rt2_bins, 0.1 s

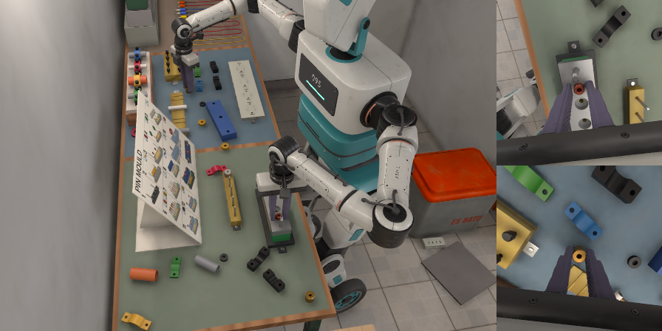R 372 -559 26, 0 0 -100, -25 97 0, 23. L 359 201 84, 0 0 -100, 96 -26 0, 25. Base. Camera 761 867 1110, -29 -62 -73, -91 42 0

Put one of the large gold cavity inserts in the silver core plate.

0 128 128 130 128 128 128 255 128 128 130 128 128 128 192 128 128 128
